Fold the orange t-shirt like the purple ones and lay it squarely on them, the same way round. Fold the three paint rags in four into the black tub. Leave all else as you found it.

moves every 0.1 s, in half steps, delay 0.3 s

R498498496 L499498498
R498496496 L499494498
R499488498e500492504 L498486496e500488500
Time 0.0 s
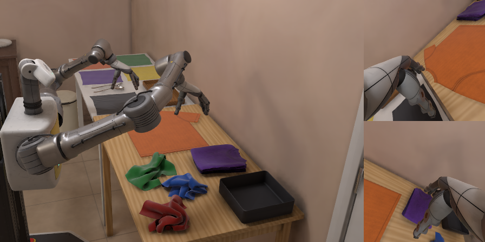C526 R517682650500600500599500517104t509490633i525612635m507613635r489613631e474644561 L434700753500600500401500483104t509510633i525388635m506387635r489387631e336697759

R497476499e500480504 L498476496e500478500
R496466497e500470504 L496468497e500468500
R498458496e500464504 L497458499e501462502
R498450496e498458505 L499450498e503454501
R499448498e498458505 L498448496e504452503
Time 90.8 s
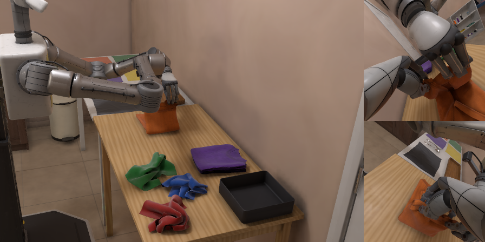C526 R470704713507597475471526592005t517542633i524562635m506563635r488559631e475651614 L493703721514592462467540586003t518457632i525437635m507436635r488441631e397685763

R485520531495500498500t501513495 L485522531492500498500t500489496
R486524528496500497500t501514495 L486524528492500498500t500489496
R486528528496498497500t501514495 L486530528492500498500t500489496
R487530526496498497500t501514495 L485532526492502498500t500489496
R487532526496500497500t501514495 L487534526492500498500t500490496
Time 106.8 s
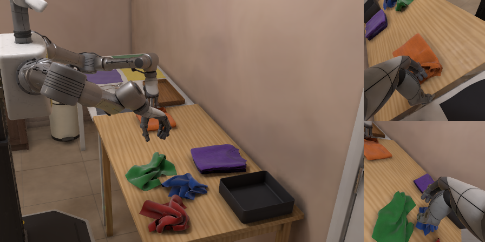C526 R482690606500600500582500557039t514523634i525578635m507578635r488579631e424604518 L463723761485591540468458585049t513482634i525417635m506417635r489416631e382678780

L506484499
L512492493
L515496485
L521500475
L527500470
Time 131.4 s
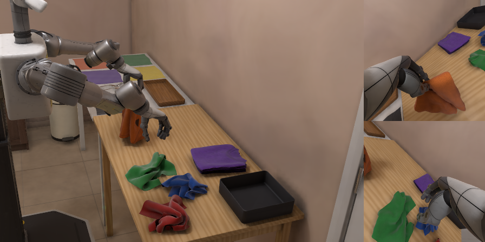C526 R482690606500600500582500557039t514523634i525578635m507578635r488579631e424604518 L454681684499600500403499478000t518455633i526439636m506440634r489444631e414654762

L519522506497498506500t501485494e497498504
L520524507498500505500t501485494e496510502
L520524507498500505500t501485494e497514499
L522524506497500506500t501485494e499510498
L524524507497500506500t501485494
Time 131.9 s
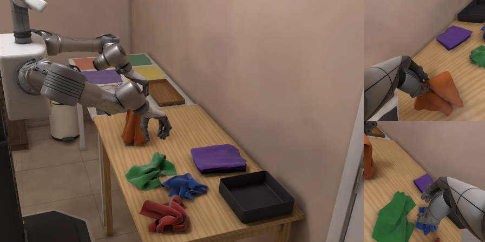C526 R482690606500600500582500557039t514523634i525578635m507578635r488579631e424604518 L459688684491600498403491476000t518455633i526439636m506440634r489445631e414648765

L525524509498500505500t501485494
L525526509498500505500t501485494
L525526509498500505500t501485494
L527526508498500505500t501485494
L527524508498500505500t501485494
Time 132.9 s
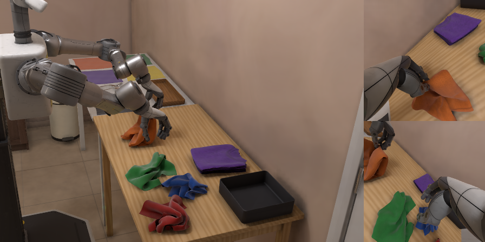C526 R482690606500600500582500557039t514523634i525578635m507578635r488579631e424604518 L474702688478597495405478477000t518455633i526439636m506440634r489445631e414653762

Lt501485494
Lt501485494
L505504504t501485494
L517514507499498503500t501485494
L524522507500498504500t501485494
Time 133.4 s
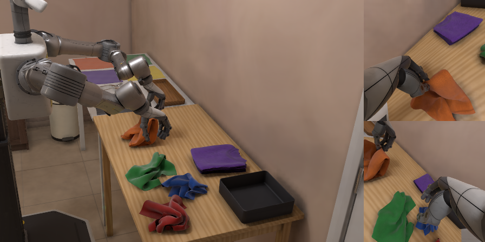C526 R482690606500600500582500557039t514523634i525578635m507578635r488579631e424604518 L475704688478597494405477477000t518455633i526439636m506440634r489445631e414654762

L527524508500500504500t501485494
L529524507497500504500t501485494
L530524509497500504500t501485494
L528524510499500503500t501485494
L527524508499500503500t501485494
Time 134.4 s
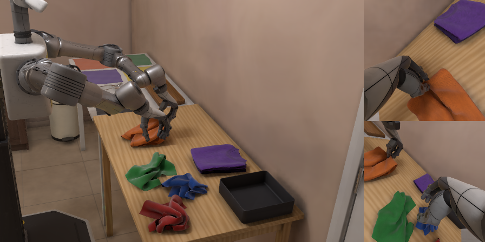C526 R482690606500600500582500557039t514523634i525578635m507578635r488579631e424604518 L489716692470595493408469477000t518455633i526439636m506440634r489445631e417658755

L524518507499500503500t501485494e513498477
L524518507t501484494
L524518507498498501500t501484494
L523516508499498503500t501484494
L523516508499500503500t501484494
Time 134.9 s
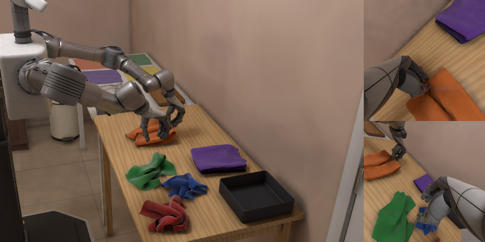C526 R482690606500600500582500557039t514523634i525578635m507578635r488579631e424604518 L497722694467594492409466478000t518455633i526439636m506440634r489445631e420659750

L522516506t501484494
L522516506500500500500t501484493
L520514507500500500500t501484493m500505498
L520510507t501484493
L517508507t501484494
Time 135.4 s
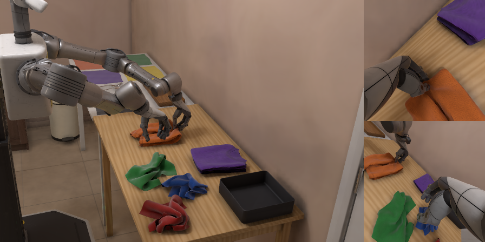C526 R482690606500600500582500557039t514523634i525578635m507578635r488579631e424604518 L504727696464593491410463478000t518455633i526439636m506440634r489445631e422660743

L517506507t501484494
L519506506t501484493
L519506506t501484493
L518506504500500500500t501484493
L515504506t501484493
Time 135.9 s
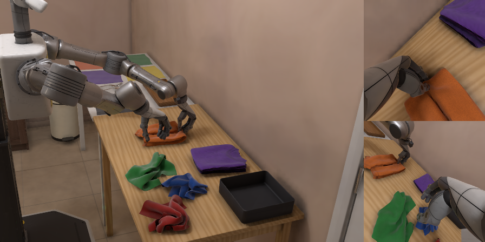C526 R482690606500600500582500557039t514523634i525578635m507578635r488579631e424604518 L509730697463593491410462478000t518455633i526439636m506441634r489445631e425661737

L512502505t501484493
L507500505t501484494
L504500503t501484494
Lt501484494
Lt501484493
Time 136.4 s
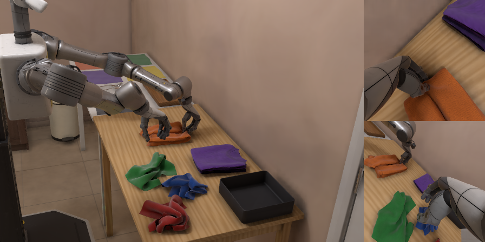C526 R482690606500600500582500557039t514523634i525578635m507578635r488579631e424604518 L515732698463592491410462478000t518455633i526439636m506441634r489445631e427660730

Lt501484493
Lt501484493
Lt501484494
Lt501484494
Lt501484494
Lt501484494
L498498501501500497500t501490496i498509497m500503499r500498500
L498498501502500495500t500499499i499503499m500499500r500494500
L501498502502500492500t498509501i499496500m500494501r500491500
L501498502501500490500t499505501i499499500m500497501r500494500
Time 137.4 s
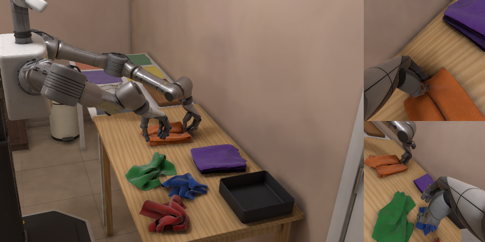C526 R482690606500600500582500557039t514523634i525578635m507578635r488579631e424604518 L515732698464593491410462478000t518456633i526439636m506441634r489445631e427660728

L502500504501500490500t499507501i500496500m500495501r500494500
L504500503503500489500t499503500i500498500m500498500r500498500
L504498503503500489500t499505500i500495500m500495500r500495500
L501496502501500490500t500501500i500499500m500499500r500499500
L499492503501502490500t500503500i500497500m500497500r500496500
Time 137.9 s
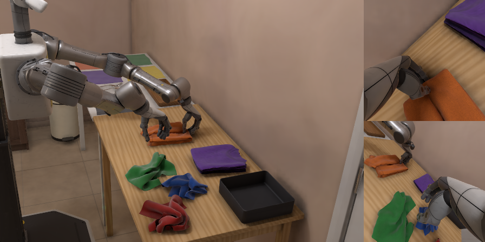C526 R482690606500600500582500557039t514523634i525578635m507578635r488579631e424604518 L517733699471595493407470477012t516464634i525435636m506435636r489435631e426662732

L500486504500502491500t500501500r500498500e498494513
L500478509501502493500t499504500i500495500m500495500r500495500e499488514
L499472510501504493500t500501500i500499500m500499500r500499500e499486519
L499468510501506493500t499504500i500497500m500497500r500497500e497488520
L500462512501506493500t500501500i500499500m500499500r500499500
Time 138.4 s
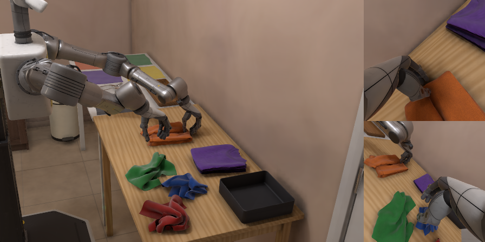C526 R482690606500600500582500557039t514523634i525578635m507578635r488579631e424604518 L518731700480598495405479477021t516468634i525431636m506431635r489430631e424662736

L496464514502506495500t499504500i500495500m500495500r500496500
L494468515502508495500t499506500i500493500m500493500r500493500
L492470518500510496500t499506500r500494500
L487472523500512496500i500497500
L482472530500516496500
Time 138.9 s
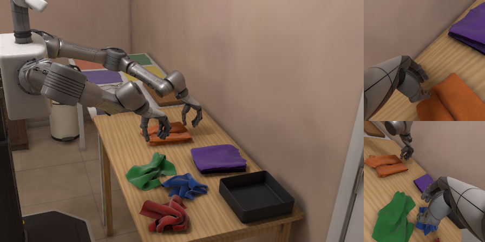C526 R482690606500600500582500557039t514523634i525578635m507578635r488579631e424604518 L519722703486599498403485482030t515472634i525426636m506426636r489425631e423658743

L476472536500520496500
L472470540500524496500
L471472543499526498500
L471474543499524498500
L470476541499524498500e473476547
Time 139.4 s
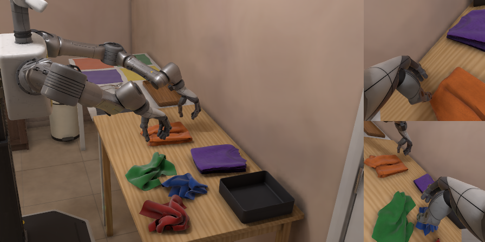C526 R482690606500600500582500557039t514523634i525578635m507578635r488579631e424604518 L515715710490600500401490497040t514477634i525421636m506421636r489421631e418655754

L471478539499524498500
L475480534499520498500
L480486527498514501500
L485490519498510501500
L491494509
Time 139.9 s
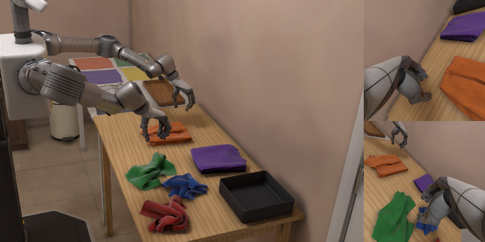C526 R482690606500600500582500557039t514523634i525578635m507578635r488579631e424604518 L508709721493600502402493520040t514477634i525421636m506421636r489421631e410650769

L495498503500502500500
hold
hold
R498500513500494500500 L493498504500502500500
R498502526500490500500 L488500507500506500500
R498502538499488498500 L484502509499510498500
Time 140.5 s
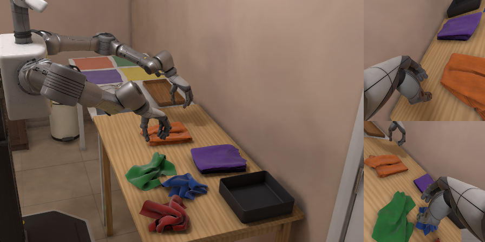C526 R482690606500600500582500557039t514523634i525578635m507578635r488579631e424604518 L506707724493600502404493527040t514477634i525421636m506421636r489421631e407648773

R498504547499484498500e547500527 L482502510497514499500
R496508552500482500500e550508530 L481500511497516499500
R495510557501480502500e554508532 L477500512499516498500
R495510562500478500500e557504542 L474502512499518498500
R495512566502476499500e560500552 L473502513499522498500
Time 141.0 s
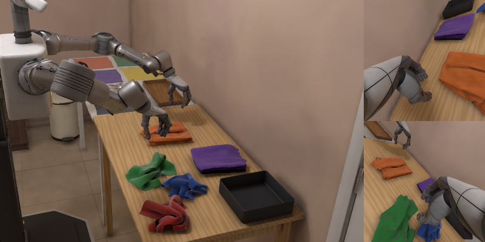C526 R482691613500600500576500564039t514523634i525578635m507578635r488579631e431603522 L503708726494600502406494533040t514477634i525421636m506421636r489421631e404648775

R495512571502476499500e561502553 L472504515497522499500
R494514572500476500500e561504558 L470502516497522499500
R492516573500474500500e560506563 L469504515499524498500
R493516575502474499500e557508567 L469504515499524498500
R492516573502476499500 L470502516497524499500
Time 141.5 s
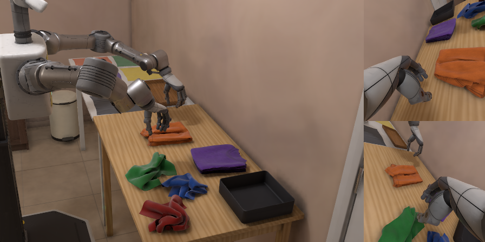C526 R481695631500600500561500579039t514523634i525578635m507578635r488579631e446604534 L497709729496600502414496550040t514477634i525421636m506421636r489421631e399647781

R488516570502476499500 L469502515498524501500
R489516568502476499500 L469502515498522501500
R489518563502478499500 L471504514497522499500
R486520562500478500500 L474504514499522498500
R485520565500478500500 L474502512499520498500
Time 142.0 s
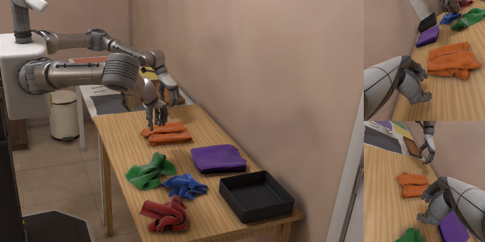C526 R479700650500600500541500591039t514523634i525578635m507578635r488579631e460606550 L489710733498600502427497568040t514477634i525421636m506421636r489421631e393647785

R483522569502476499500 L476502511498518501500
R478526569502476499500 L476502511498516501500
R477528567502476499500 L480500509500514500500
R476530565502476499500 L483500507500512500500
R480530559502478499500 L489500504500508500500
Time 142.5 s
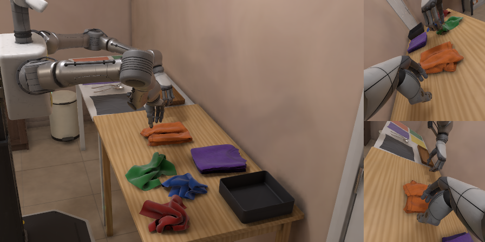C526 R476706668500600500520500598039t514523634i525578635m507578635r488579631e470609569 L483712737500600500442499581040t514477634i525421636m506421636r489421631e389648788

R480530552500480500500 L490500503500506500500
R485530540500486500500
R488528529502490499500
R491530516502492499500 L499498498
R495530507
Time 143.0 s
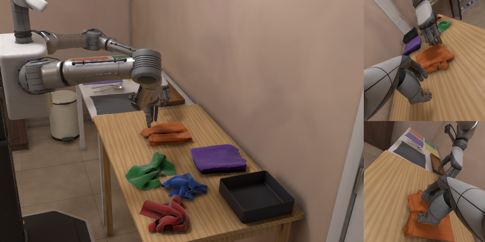C526 R471715686499600499498501600039t514523634i525578635m507578635r488579631e475613589 L479712739500600500450500587040t514477634i525421636m506421636r489421631e387648789

R497532506502498499500
R496532505500498500500
R496532505500498500500
R496528502502498499500
R498520501502498499500
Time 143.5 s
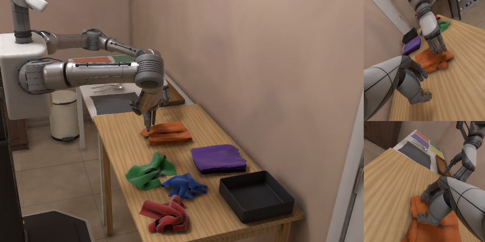C526 R469723691500600500492500600039t514523634i525578635m507578635r488579631e477621595 L479712739500600500450500587040t514477634i525421636m506421636r489421631e387648789

R497514499
R497508499
R497502499
hold
hold
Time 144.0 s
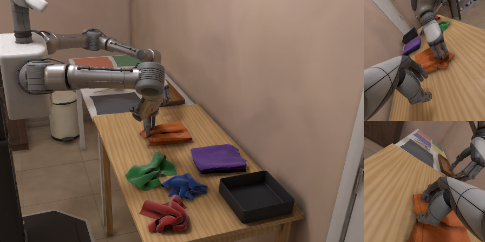C526 R469730692500600500490500600039t514523634i525578635m507578635r488579631e478628596 L479712739500600500450500587040t514477634i525421636m506421636r489421631e387648789

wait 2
L498498496
R498500496
L498498496
hold
R499498498
hold
R499500498
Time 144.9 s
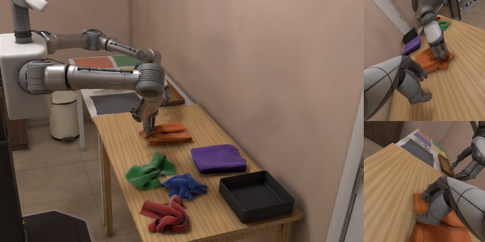C526 R468731692500600500490500600039t514523634i525578635m507578635r488579631e478629596 L479712738500600500450500587040t514477634i525421636m506421636r489421631e387648789

R504502498
R504502500r500499500
R504502500
R504502500
hold
hold
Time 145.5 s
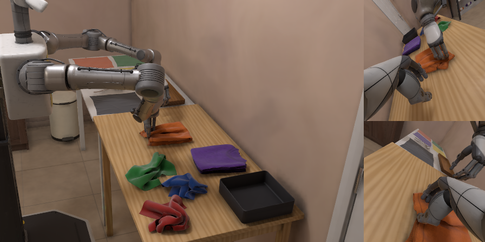C526 R469731692500600500490500600039t514523634i525578635m507578635r488579631e478629596 L479712738500600500450500587040t514477634i525421636m506421636r489421631e387648789

Rt500502500i500499500m500499500r500499500
Rt500506499i500497499m500498499r500496500
Rt501512498i500493499m500496499r500494500
Rt501514497i499492499m500496499
Rt500511497i499493499m500496499r500496500
Rt500508498i500495499m500495499r500496500
R497498499t499505499i500496499m500496500
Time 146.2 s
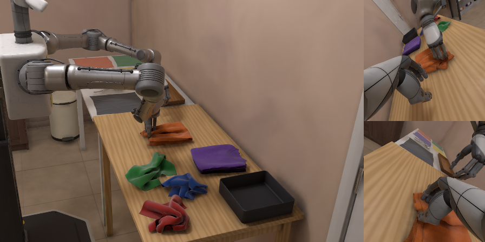C526 R470732692500600500490500600030t515529633i525575635m507576635r488575631e478629596 L479712738500600500450500587040t514477634i525421636m506421636r489421631e387648789

Rt499505499i500496499m500496500r500497500
R496500502t499505499i500496499m500497500r500497500
Rt499505499i500496500m500497500r500497500
R498498501t499504500m500497500r500497500
R498498501t499504499i500496499m500497499r500497500
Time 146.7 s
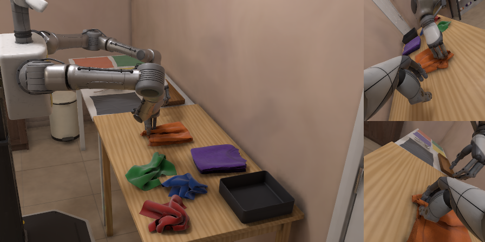C526 R470732692500600500490500600010t517542631i524566633m507570634r488569631e478629596 L479712738500600500450500587040t514477634i525421636m506421636r489421631e387648789

Rt499505499i500495499m500496499r500497500
R498500501t499506498r500497500
R498498501t499506498i499495499m500497500
Rt500506498m500496499r500497500
R497498499t500507498i499494498
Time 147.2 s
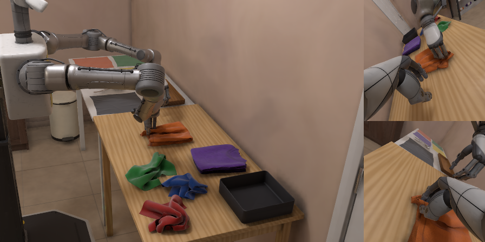C526 R470732693500600500490500600004t518544631i525563634m507566634r488565631e478629597 L479712738500600500450500587040t514477634i525421636m506421636r489421631e387648789

Rt500507498
R497500499t500507497
Rt500508497m500496499r500499500
Rt500507497
Rt500507498
Rt500508498i499493498
R499494498t500508497r500499500
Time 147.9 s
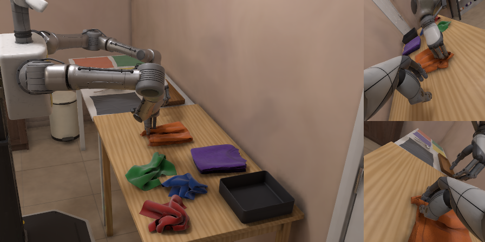C526 R470732693500600500490500600003t518544631i524563634m507564634r488561631e478629597 L479712738500600500450500587040t514477634i525421636m506421636r489421631e387648789

R502490499t500508497r500498500
R504482500t500509497m499496499
R505476502t500509497
R507470501t500509497
R509468500t500509497i499492498
R510464501t500509497
R510464501t500509496m500495498r500499500
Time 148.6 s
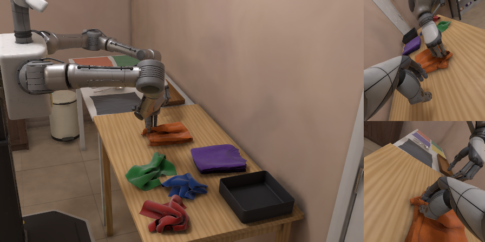C526 R471728694500600500490500600003t518544632i524563635m506564635r488560632e477625598 L479712738500600500450500587040t514477634i525421636m506421636r489421631e387648789

R508468502t500510496i499492497
R508470502t500510496
R504476500t500510496
R503482501t500510496
R502490499t500510496
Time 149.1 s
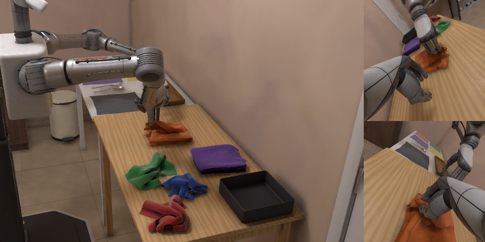C526 R474720694500600500490500600003t518544632i524562635m506563635r488559632e476615600 L479712738500600500450500587040t514477634i525421636m506421636r489421631e387648789

Rt500510496
Rt500510496
Rt500510496
Rt500510496
Rt500510496
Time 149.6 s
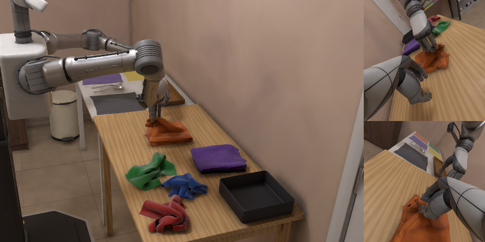C526 R475716695500600500490500600003t518544632i524562635m506563635r488559632e475610602 L479712738500600500450500587040t514477634i525421636m506421636r489421631e387648789

R499494498t500510496
R504486500501502497500t500510496
R510476501499504494500t500510496
R515470503501504493500t500510497
R518466504501504493500t500510497
R521464505500506491500t500511496e492470511
R523462505500508491500t500511496r500499500e491470509
R526462506501506490500t500510496e491474509
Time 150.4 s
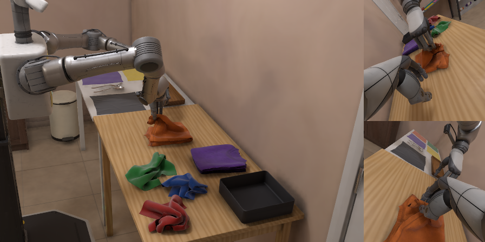C526 R478712695503600500492500600003t518544632i524562635m506563635r488559632e475607601 L479712738500600500450500587040t514477634i525421636m506421636r489421631e387648789

R526466506501506490500t500510496e492478511
R525470504500506491500t500510496e494482510
R527474504501506493500t500510496e494484510
R530478504501508493500t500510496e495488512
R533480507501508493500t500510496e496492518
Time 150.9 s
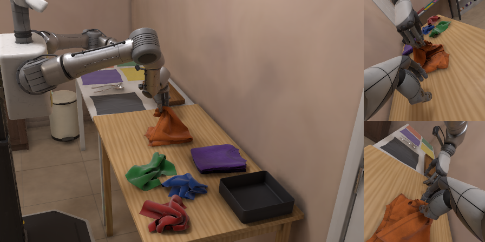C526 R485702697512599500498500600003t518544632i524562635m506563635r488559632e472599602 L479712738500600500450500587040t514477634i525421636m506421636r489421631e387648789

R534482509499506494500t500510496e496492518
R536482508498508492500t500510496e495490521
R538482507500508491500t500510496
R539482508501508493500t500510496
R538486507501508493500t500510496
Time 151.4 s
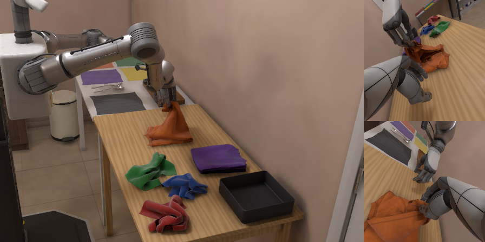C526 R494697699517598499505500600003t518544632i524562635m506563635r488559632e471595604 L479712738500600500450500587040t514477634i525421636m506421636r489421631e387648789

R535488506499506494500t500510496
R530488504499506494500t500510496
R523488504t500510496
R517492502501504497500t500510496
R510496501501502497500t500510496
